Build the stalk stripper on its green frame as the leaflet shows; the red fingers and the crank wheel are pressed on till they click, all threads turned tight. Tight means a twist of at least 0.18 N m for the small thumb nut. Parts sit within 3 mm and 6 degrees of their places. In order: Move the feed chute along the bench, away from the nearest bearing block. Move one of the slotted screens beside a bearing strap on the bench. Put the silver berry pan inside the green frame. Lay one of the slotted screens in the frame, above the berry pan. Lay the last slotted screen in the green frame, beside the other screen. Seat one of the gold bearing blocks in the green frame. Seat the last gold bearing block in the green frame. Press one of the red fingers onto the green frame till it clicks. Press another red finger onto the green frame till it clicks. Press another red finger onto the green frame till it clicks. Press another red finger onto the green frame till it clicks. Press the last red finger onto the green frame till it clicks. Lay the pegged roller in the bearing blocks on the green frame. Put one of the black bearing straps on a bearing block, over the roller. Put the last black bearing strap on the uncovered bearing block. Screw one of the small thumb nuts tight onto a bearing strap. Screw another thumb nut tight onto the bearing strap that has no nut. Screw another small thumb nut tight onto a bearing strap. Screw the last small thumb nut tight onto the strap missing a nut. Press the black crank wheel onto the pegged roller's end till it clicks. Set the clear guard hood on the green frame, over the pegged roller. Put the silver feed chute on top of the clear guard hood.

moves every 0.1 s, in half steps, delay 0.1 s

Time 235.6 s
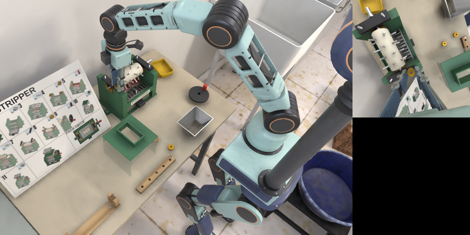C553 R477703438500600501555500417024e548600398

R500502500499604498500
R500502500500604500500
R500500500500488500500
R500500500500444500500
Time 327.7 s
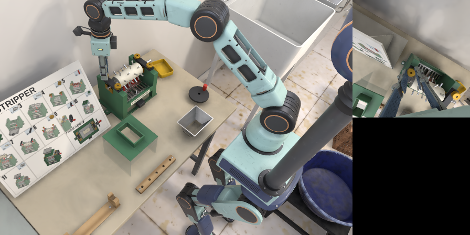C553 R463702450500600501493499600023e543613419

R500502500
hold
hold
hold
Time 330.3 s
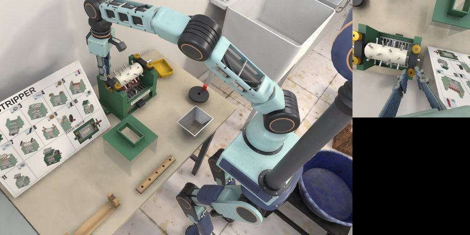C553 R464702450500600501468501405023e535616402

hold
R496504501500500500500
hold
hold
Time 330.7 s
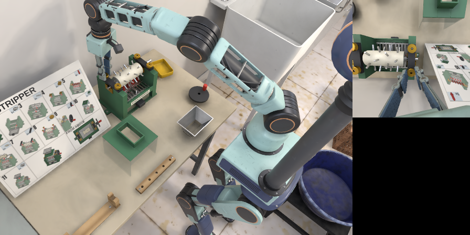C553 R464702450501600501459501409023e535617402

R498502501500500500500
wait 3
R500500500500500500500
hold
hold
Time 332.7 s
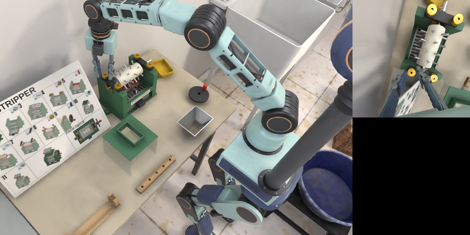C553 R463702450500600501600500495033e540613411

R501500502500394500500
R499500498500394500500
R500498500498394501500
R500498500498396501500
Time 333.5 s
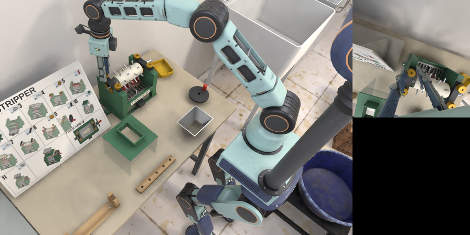C553 R463702450501600501500499600033e543613420

R500500500500394500500
R500500500498394501500
R500500500498394501500
R500500500501394502500
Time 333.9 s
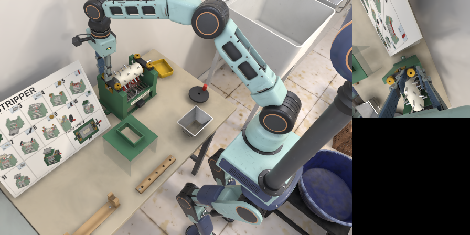C553 R463702450501600500422500562033e545615425

R500500500501394502500
R502498499500394500500
R500500500500394500500
R500500500498394501500
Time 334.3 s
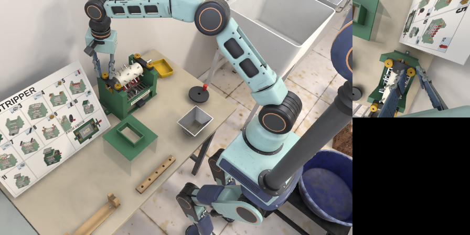C553 R463702450500600501400500497033e546615428

R500502500498396501500
R500500500500410500481
R500500500500482500500
R500500500500562500500
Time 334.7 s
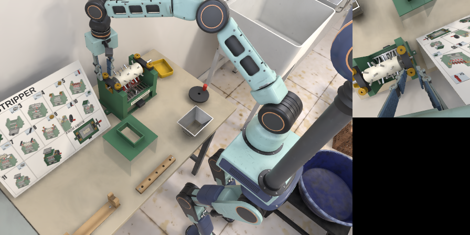C553 R463702450500600501430501429030e547617432

R500502500500600500500
R500502500500606500500
R500502500500606500500
R500502500499606498500
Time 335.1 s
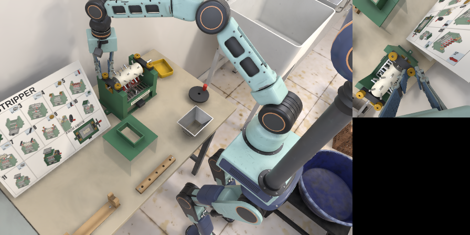C553 R463702450500600501402500482025e547615429

R499502498501606497500
R499502498501606497500
R497502499500606500500
R497502499500606500500
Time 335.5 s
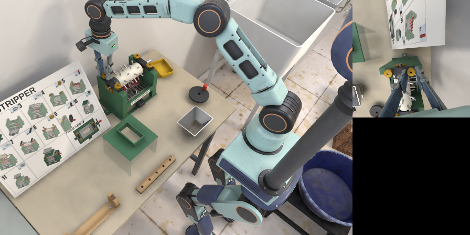C553 R463702450500600501425500566025e545613423

R497502499499606498500
R497502499500606500500
R497502499500606500500
R497502499500606500500
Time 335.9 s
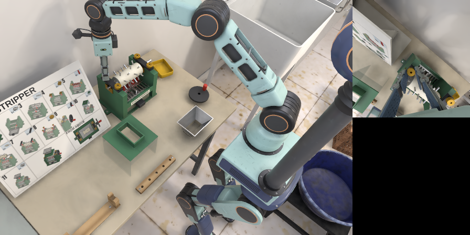C553 R464702450500600501486499599025e544613420

R497502499500606500500
R496502501500606500500
R496502501500606500500
R496502501500606500500
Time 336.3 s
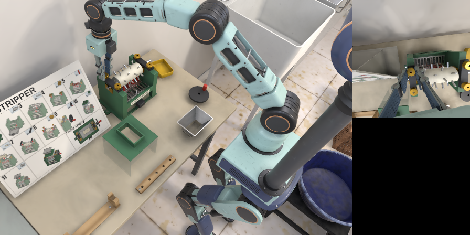C553 R464702450500600501562499579025e542613416

R496504501500606500500
R498504501500606500500
R498504501500606500500
R498504501502606499500
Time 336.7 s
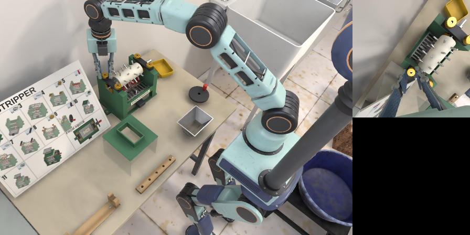C553 R463702450500600500599500511025e540613412

R498504501502604499500
R498504501500606500500
R498504501499606498500
R498504501499606498500
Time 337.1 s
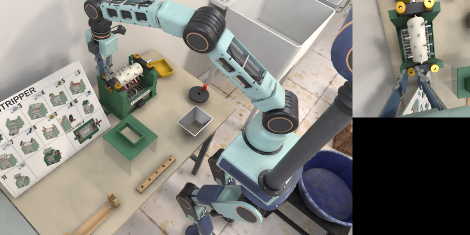C553 R463702450500600501576501435025e538614408

R498504501502606499500
R497504499502606499500
R499504498499604498500
R499504498500600500500
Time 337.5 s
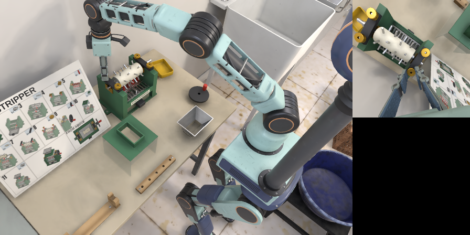C553 R463702450500600501507501400025e536615404

R499504498500562500500
hold
hold
hold
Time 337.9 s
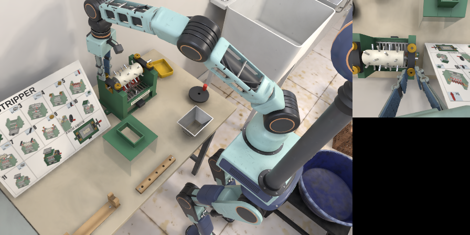C553 R463702450500600501460501409025e535616402

R499504498500454500510
R499504498500410500509
R499504498500394500500
R500500500500392500500
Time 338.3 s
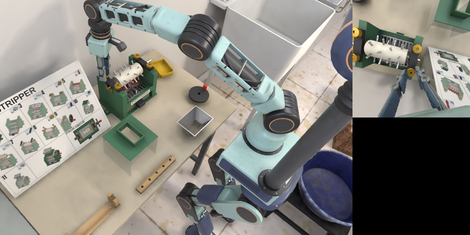C553 R463703450500600501491501400033e536616403

R501500502500394500500
R500500500500394500500
R500498500500396500500
R500498500498394501500
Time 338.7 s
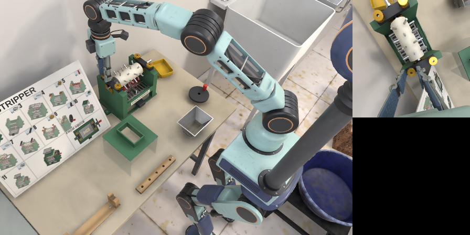C553 R463703450501600501566500425034e538614407

R500500500498394501500
R500500500500394500500
R500500500500394500500
R501500502500394500500
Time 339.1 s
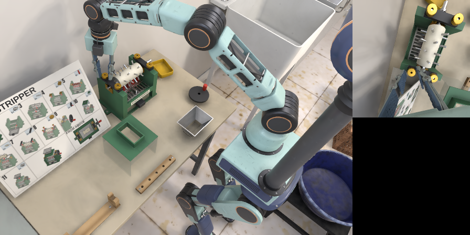C553 R463703450500600501600499506034e540613412

R501500502500394500500
R499500498500394500500
R500500500498394501500
R500500500498394501500
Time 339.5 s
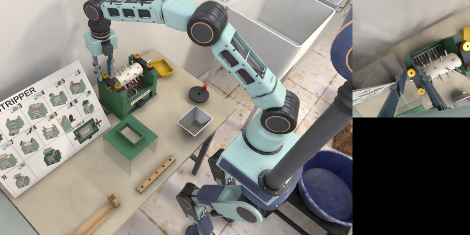C553 R463703450501600501572499569034e541613415

R501500502500394500500
R500500500500394500500
R500500500500396500500
R500500500500396500500
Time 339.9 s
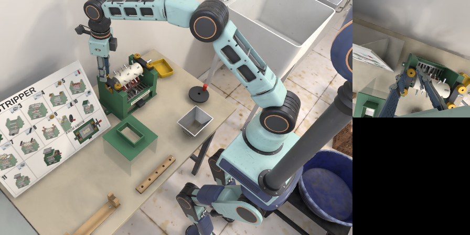C553 R463703450501600501490499600034e543614421

R500500500500394500500
R500500500498394501500
R501500502499396503500
R501500502501394502500
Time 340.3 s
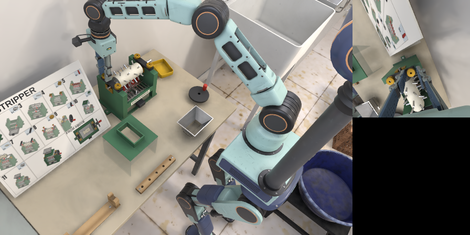C553 R463703450501600500428500570034e545614424

R500500500500394500500
R500500500500394500500
R500500500500394500500
R502500499500396500500
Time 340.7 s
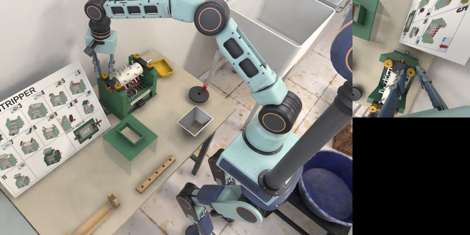C553 R463703450500600501400500496034e546615428

R500500500498394501500
R500500500498408501481
R500500500500484500500
R499502498500564500500
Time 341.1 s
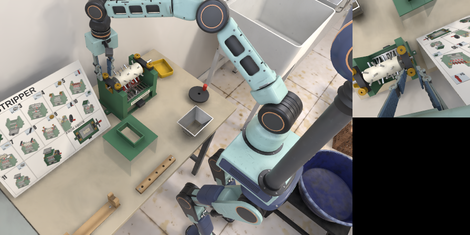C553 R463703450500600500430501429033e547617432

R500500500502600499500
R500500500500606500500
R500500500500606500500
R500500500502606499500
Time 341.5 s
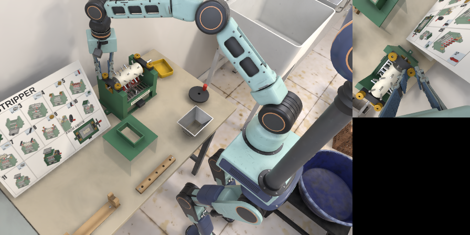C553 R463703450500600500402500482024e547615429

R500500500502606499500
R498500501499606498500
R498500501499606498500
R497500499500606500500
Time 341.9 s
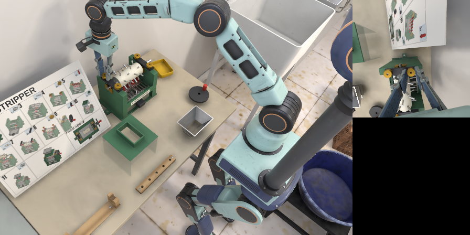C553 R463703450500600500425500566024e545614424

R497500499500606500500
R497502499499606498500
R497502499500606500500
R497502499500606500500
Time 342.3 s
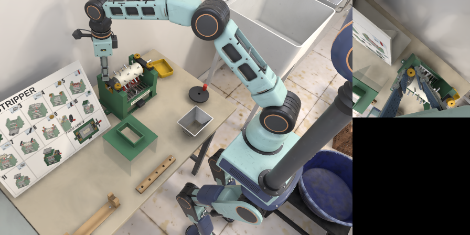C553 R463703450500600500497500600024e543613419

R497502499500606500500
R497502499500606500500
R497502499500606500500
R497502499500606500500
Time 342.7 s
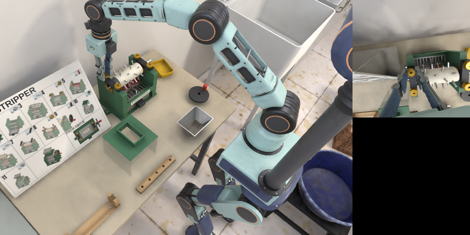C553 R463703450500600501562500579024e542613416

R497502499499606498500
R497502499499606498500
R497502499502606499500
R497502499502606499500
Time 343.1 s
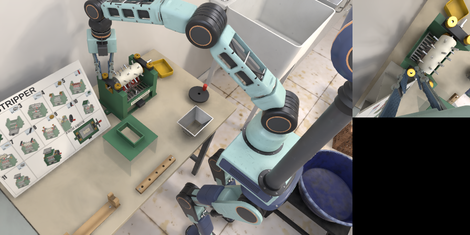C553 R463703450500600500600500500024e540613411

R497502499502606499500
R497502499500606500500
R497502499500606500500
R497504499500606500500
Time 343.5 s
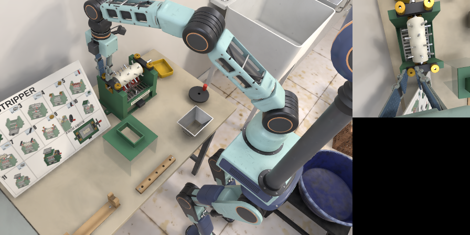C553 R463703450500600501576500435024e538614408

R497504499499606498500
R497504499499606498500
R497504499500604500500
R499504498500600500500
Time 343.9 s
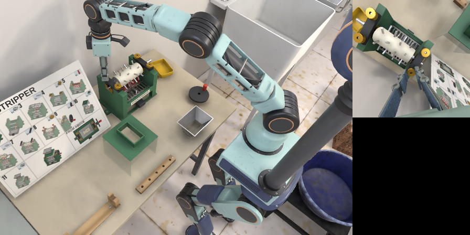C553 R463703450500600500506500400024e536616404

R497504499500562500500
R497504499500522500500
hold
hold
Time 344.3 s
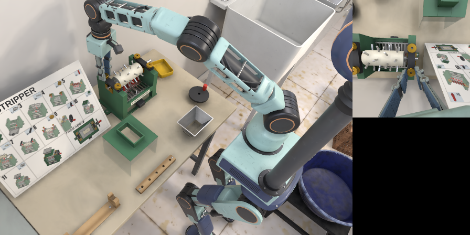C553 R463703450500600500459500409024e535617402

R500500500500500500500
hold
hold
hold
R497502499500454500510
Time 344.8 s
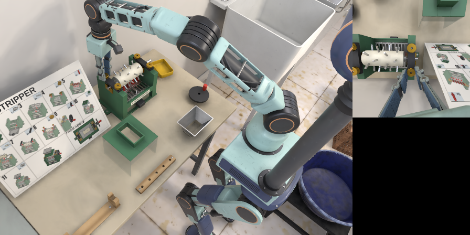C553 R463703450500600500459500409024e535616402

R497502499500408500509
R499502498500392500500
R502500499500394500500
R502500499500394500500
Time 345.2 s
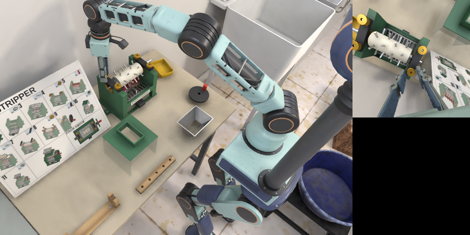C553 R463703450500600501522500402034e537615405

R500502500500394500500
R500500500498394501500
R500498500498394501500
R501498502501394502500
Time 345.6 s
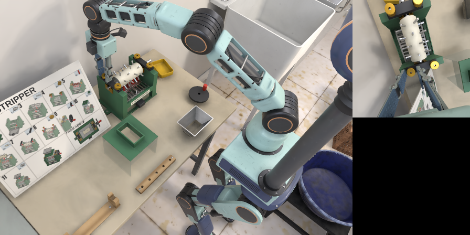C553 R463703450501600500585500448034e539614410

R500500500501396502500
R500500500500394500500
R499500503500394500500
R500500500500394500500
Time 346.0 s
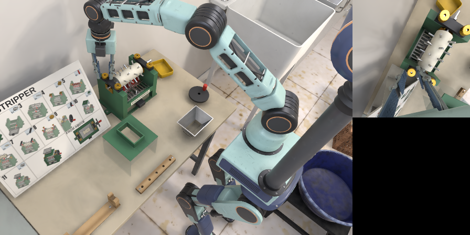C553 R463703450500600501599500515034e540613412

R502500499500396500500
R500500500500396500500
R500500500500394500500
R500500500500394500500
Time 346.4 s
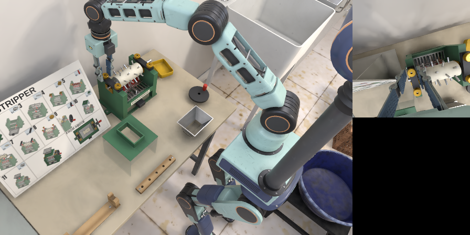C553 R463703450500600501549499587034e542613418

R501500502500394500500
R500500500500394500500
R500500500500394500500
R500500500500396500500
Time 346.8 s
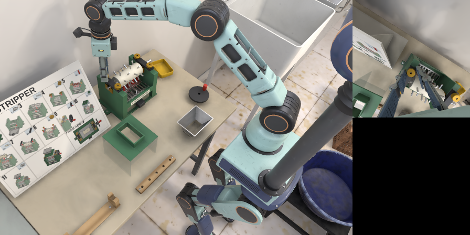C553 R463703450500600501480499598034e544613421

R501500502500394500500
R500500500500394500500
R500500500500396500500
R500500500500394500500
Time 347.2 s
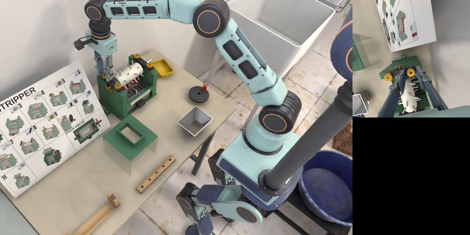C553 R463703450500600501416500554034e545614425

R501500502500394500500
R500500500498394501500
R500500500498392501500
R501500502500394500500
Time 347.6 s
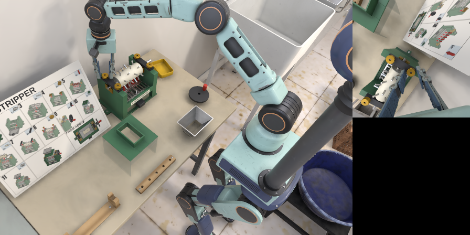C553 R463703450500600500405500467034e547616431

R500500500501408502481
R500500500500482500500
R500502500500562500500
R500502500500600500500
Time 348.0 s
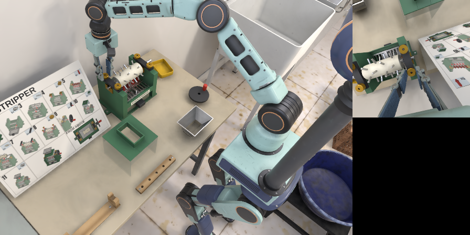C553 R463703450500600500422501437024e547617431

R500500500500608500500
R499500498499608498500
R499500498499606498500
R499502498501606497500
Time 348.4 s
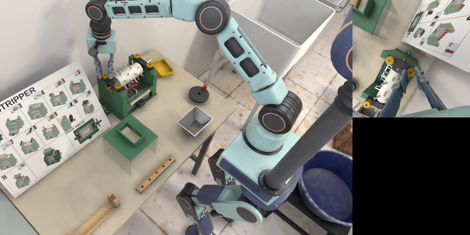C553 R463703450500600500400500503023e546615428

R499502498501606497500
R497502499501606497500
R497502499500606500500
R497502499500606500500
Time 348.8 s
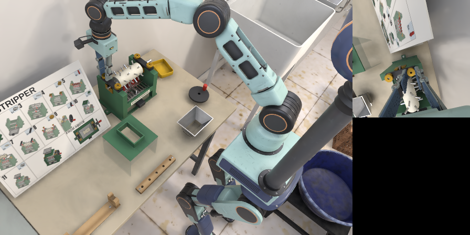C553 R464703450500600501432500574023e545614424

R497502499500606500500
R497502499500606500500
R496502501499606498500
R496502501499606498500
